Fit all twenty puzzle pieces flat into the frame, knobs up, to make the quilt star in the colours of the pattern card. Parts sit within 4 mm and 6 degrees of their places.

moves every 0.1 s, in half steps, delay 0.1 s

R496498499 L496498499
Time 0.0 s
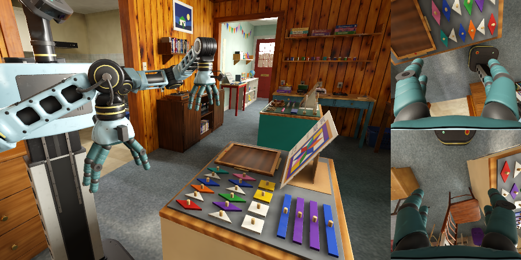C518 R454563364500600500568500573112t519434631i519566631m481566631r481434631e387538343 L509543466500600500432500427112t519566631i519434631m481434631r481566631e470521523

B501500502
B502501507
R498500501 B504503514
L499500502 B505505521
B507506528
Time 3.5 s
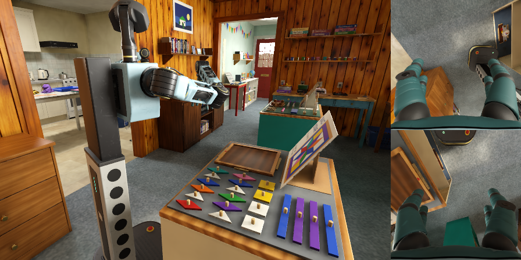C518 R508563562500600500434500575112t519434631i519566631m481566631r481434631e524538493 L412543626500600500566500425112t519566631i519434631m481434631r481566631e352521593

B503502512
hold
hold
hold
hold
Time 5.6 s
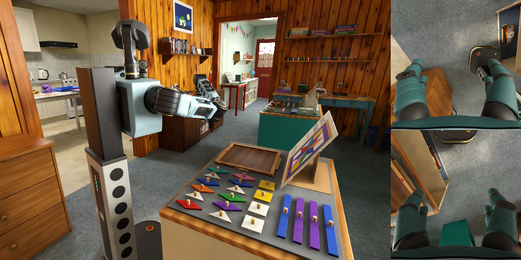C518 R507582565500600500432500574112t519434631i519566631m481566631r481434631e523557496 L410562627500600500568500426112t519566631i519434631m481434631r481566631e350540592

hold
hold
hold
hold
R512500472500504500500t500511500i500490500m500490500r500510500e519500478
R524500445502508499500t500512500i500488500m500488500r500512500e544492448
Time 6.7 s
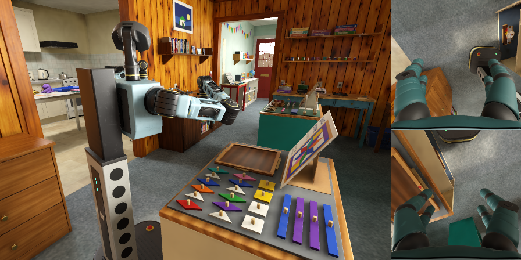C518 R516583544503600503440500580078t519454631i519548631m481548631r481452631e539550470 L410562627500600500568500426112t519566631i519434631m481434631r481566631e350540592

R554506378500518500500t500512500i500489500m500489500r500511500e526462366
R554508378500518500500t500512500i500489500m500489500r500511500
R554508378498518499500t500512500i500489500m500489500r500511500
R554508378499518498500t500512500i500488500m500488500r500512500
R554508378499518498500t500512500i500488500m500488500r500512500
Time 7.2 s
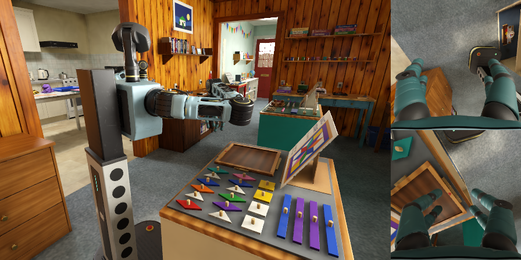C518 R528585517505600503452499588045t519472631i519533631m481533631r481467631e541545438 L410562627500600500568500426112t519566631i519434631m481434631r481566631e350540592

R552510378499518498500t500506500i500487500m500487500r500512500
R551512380501518498500t500504500i500494500m500494500r500506500
R553512380499518496500
R553512380499520496500t500505499i500495498m500495498r500506498
R551510380499518496500t500501500i500497500m500497500r500503500
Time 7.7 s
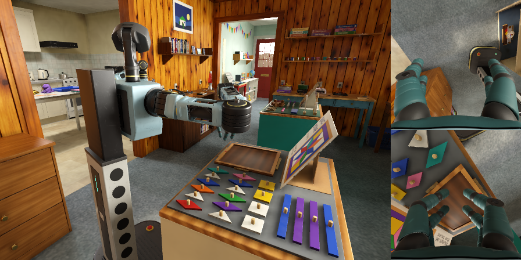C518 R540588489508600504465499594024t519481631i519521632m481521632r481479632e527540409 L410562627500600500568500426112t519566631i519434631m481434631r481566631e350540592

R551510381499518496500i500498500m500498500r500502500
R551512381499518496500t500498500
R551514381499518496500
R551514381499518496500
R551512381499518496500
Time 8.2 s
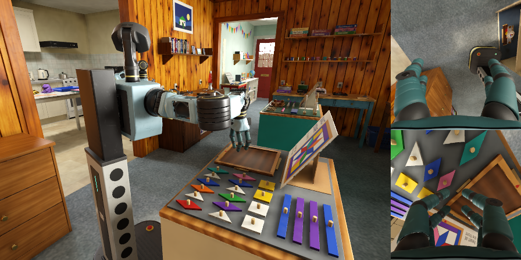C518 R551591462511599503479500598021t519481631i519519631m481519631r481481631e507532393 L410562627500600500568500426112t519566631i519434631m481434631r481566631e350540592

R551514381499518496500
R551514381499518496500
R551514381499518496500
R550514383499518496500
R552516384500518494500
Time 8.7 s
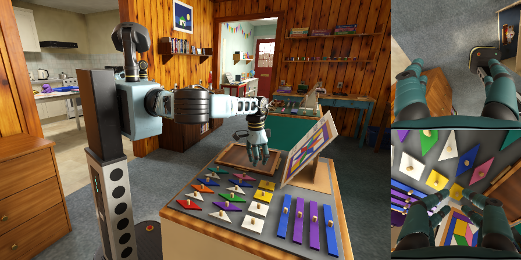C518 R563594435514599502493499600021t519481631i519519631m481519631r481481631e495528388 L410562627500600500568500426112t519566631i519434631m481434631r481566631e350540593

R556516385500518494500e489502495
R559516388499518496500e499512496
R563516391499518496500
R568518395497518495500
R573518398497518495500
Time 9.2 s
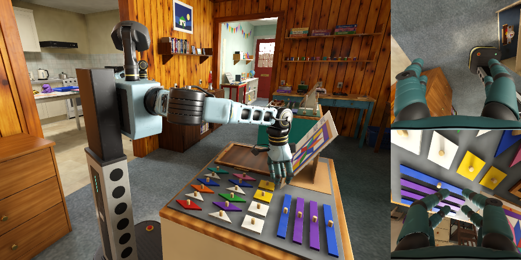C518 R576598408517599500507499600021t519481631i519519631m481519631r481481631e495530388 L410562626500600500568500426112t519566631i519434631m481434631r481566631e350539592

R580518402497518495500
R583518407498518493500
R581516421498516493500
R573514434497514495500
R562512449497512495500
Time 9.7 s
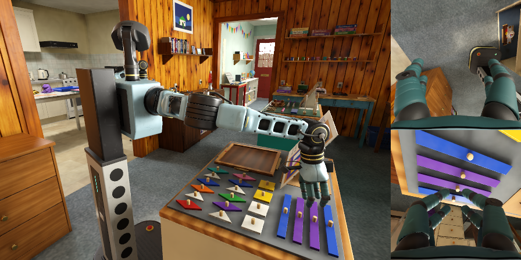C518 R594602387519598497520499598021t519481631i519519631m481519631r481481631e509535394 L410562626500600500568500426112t519566631i519434631m481434631r481566631e350539592

R548508464497510497500
R529504479497506497500
hold
hold
hold
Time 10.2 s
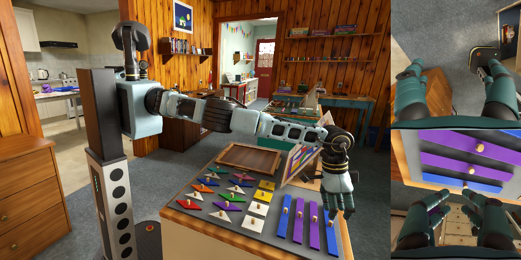C518 R602603380521598495525500597021t519481631i519519631m481519631r481481631e516537399 L410562627500600500568500426112t519566631i519434631m481434631r481566631e350539592

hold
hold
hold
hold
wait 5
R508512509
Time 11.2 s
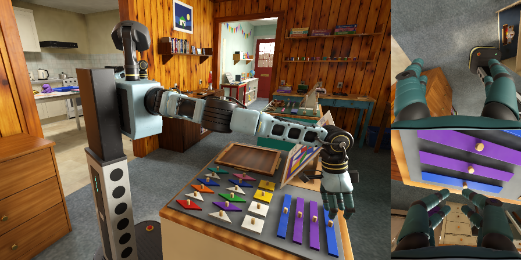C518 R602604380521598495525500597021t519481631i519519631m481519631r481481631e516537399 L410562626500600500568500426112t519566631i519434631m481434631r481566631e350539592

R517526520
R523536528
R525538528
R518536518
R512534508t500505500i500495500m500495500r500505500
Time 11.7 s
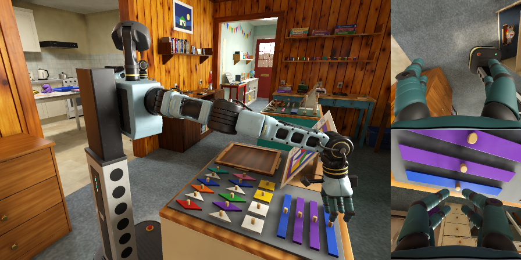C518 R607611385521598495525500597021t519481631i519519631m481519631r481481631e523541404 L410562627500600500568500426112t519566631i519434631m481434631r481566631e350539592

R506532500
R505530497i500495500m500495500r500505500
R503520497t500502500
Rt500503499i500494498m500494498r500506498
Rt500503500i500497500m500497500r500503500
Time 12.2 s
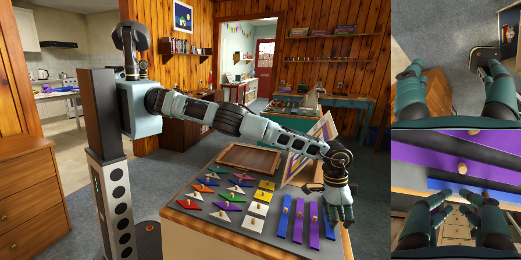C518 R608617384521598495525500597010t519487631i519513631m481513631r481487631e526543408 L410562626500600500568500426112t519566631i519434631m481434631r481566631e350539592

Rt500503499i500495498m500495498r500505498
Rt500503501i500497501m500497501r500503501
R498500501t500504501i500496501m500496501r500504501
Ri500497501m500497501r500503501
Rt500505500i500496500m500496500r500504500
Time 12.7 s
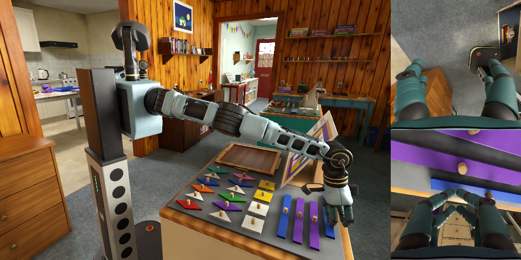C518 R608617385521598495525500597000t519492632i519507631m481507631r481493631e526543408 L410562626500600500568500426112t519566631i519434631m481434631r481566631e350539592

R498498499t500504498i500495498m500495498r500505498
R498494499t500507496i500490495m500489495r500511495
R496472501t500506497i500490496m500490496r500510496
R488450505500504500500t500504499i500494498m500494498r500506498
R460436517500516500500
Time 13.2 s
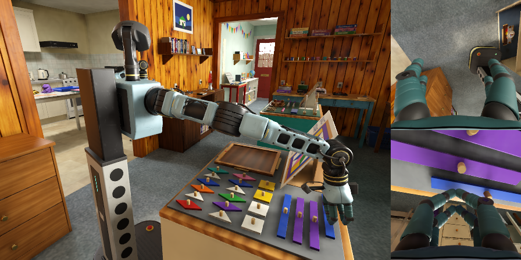C518 R608613385521598494526500597000t519494631i519506631m481506631r481494631e524542406 L410562626500600500568500426112t519566631i519434631m481434631r481566631e350539592

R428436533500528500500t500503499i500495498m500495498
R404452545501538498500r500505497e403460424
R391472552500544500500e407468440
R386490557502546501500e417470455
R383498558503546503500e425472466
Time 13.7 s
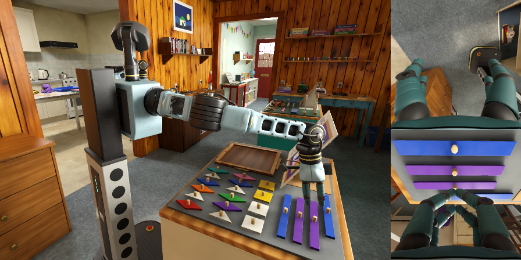C518 R588604395520597487552500585000t519494631i519506631m481506631r481494631e504533391 L410562626500600500568500426112t519566631i519434631m481434631r481566631e350540592

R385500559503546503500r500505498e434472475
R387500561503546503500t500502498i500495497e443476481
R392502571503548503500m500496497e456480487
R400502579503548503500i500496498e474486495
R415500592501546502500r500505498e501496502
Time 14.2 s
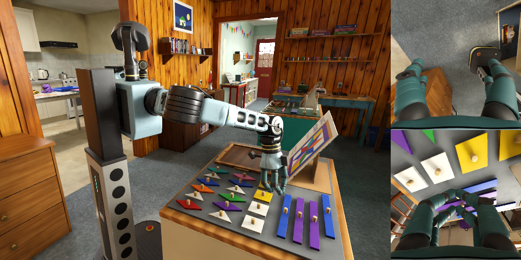C518 R563604411515597482579499561000t519493630i519506631m481506631r481494631e491527387 L410562626500600500568500426112t519566631i519434631m481434631r481566631e350539592

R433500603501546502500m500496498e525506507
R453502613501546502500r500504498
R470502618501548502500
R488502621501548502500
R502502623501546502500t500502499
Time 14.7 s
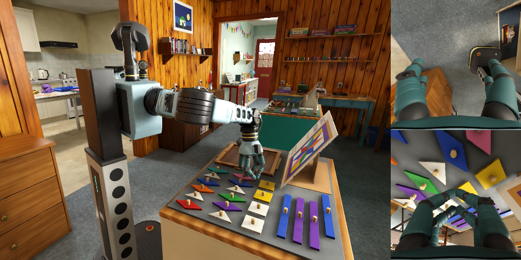C518 R554604437507597478596499528000t519493630i519506631m481506631r481494631e504531391 L410562627500600500568500426112t519566631i519434631m481434631r481566631e350540592

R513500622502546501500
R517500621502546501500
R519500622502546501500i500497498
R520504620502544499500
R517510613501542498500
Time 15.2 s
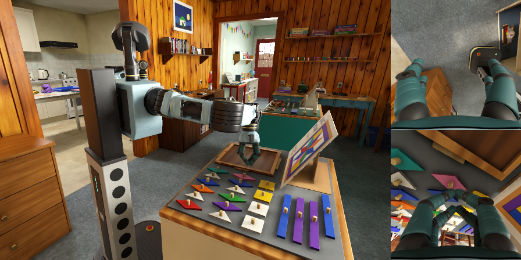C518 R558604465498598478600500492000t519493630i519506630m481506631r481494631e526541409 L410562627500600500568500426112t519566631i519434631m481434631r481566631e350540592

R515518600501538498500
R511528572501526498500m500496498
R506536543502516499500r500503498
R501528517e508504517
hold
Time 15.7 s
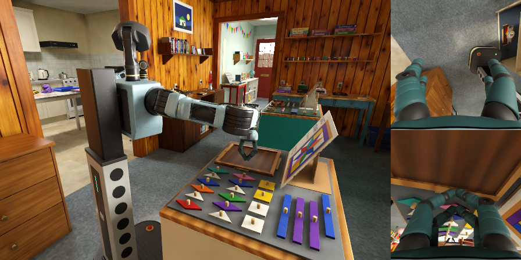C518 R561610481493598479596500472000t519493630i519506630m481506630r481493630e535547422 L410562627500600500568500426112t519566631i519434631m481434631r481566631e350540592

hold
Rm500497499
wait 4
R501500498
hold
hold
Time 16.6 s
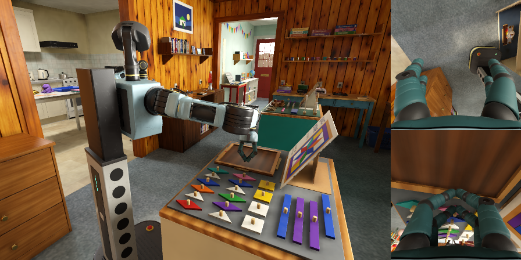C518 R561611480494598480596500472000t519493630i519506630m481506630r481493630e535547422 L410562627500600500568500426112t519566631i519434631m481434631r481566631e350540592

R499500498
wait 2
R501486482500494500500t500501500i500498499m500498499r500502499
R504476464498486499500t500495500i500505500m500505500r500495500
R506478435498474499500t500488501i500512501m500512501r500488501
R510488415498464501500t500487501i500514501m500514501r500486501
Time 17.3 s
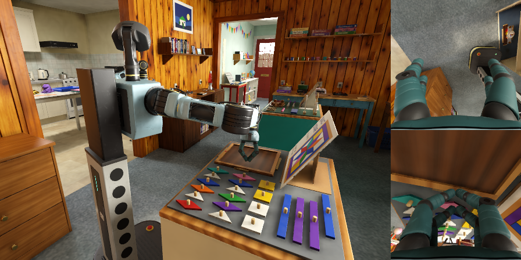C518 R562608475496598479598500480006t519488631i519510630m481510631r481489630e532545417 L410562627500600500568500426112t519566631i519434631m481434631r481566631e350540592

R511496403498458501500r500490501
R512498399498456501500t500497500i500505500m500505500
R510500399498456499500r500499500
R510500399496456499500
R512498399496456499500t500501500m500499500r500501500
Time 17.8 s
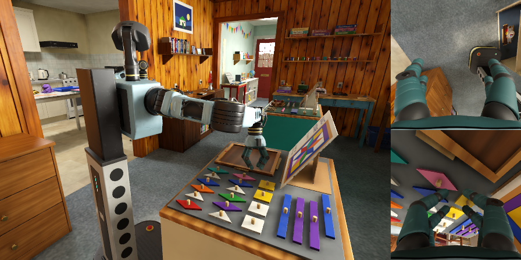C518 R565608452504597477599499514024t519480631i519520631m481520631r481480631e521538402 L410562627500600500568500426112t519566631i519434631m481434631r481566631e350540592

R512498401496456499500i500499500
R512500401496456499500e440474456
R514500402498456499500t500501500m500499500r500501500e439478459
R519498404498456499500
R528498404498456499500
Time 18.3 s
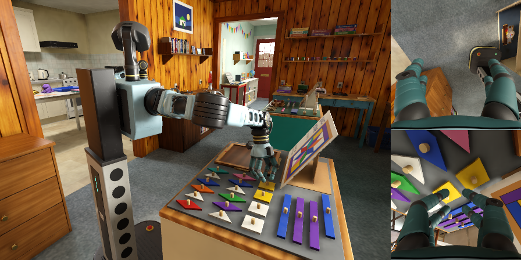C518 R568608430512597478588500548022t519481631i519519631m481519631r481481631e507532393 L410562627500600500568500426112t519566631i519434631m481434631r481566631e350540592

R537498409496454499500
R548498414497454497500
R558498423497456497500
R567498432499456498500
R579498442499456498500
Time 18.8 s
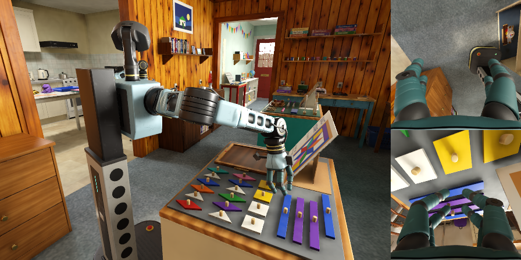C518 R579607411520596483565500576021t519482631i519519631m481519631r481481631e502530391 L410562627500600500568500426112t519566631i519434631m481434631r481566631e350540592

R587500452499456498500
R592500464497456495500
R595500473497456495500
R595500480499456496500
R591500487499458496500
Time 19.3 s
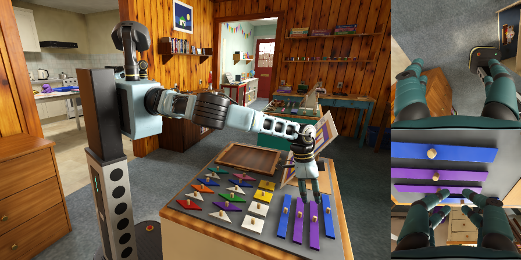C518 R600608402526596490535500594021t519482631i519519631m481519631r481481631e513535396 L410562627500600500568500426112t519566631i519434631m481434631r481566631e350540592

R576504491499464496500
R558506494499474496500
R534506497499484496500
hold
hold
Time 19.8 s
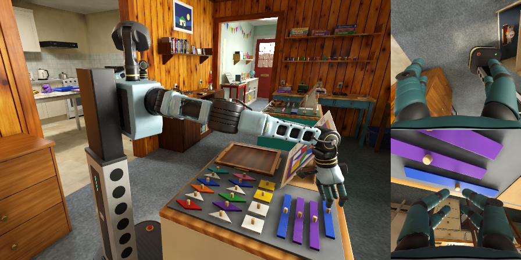C518 R612609400530595495517500599021t519482631i519519631m481519631r481481631e521539403 L410562627500600500568500426112t519566631i519434631m481434631r481566631e350540592

R499498502
hold
hold
hold
hold
hold
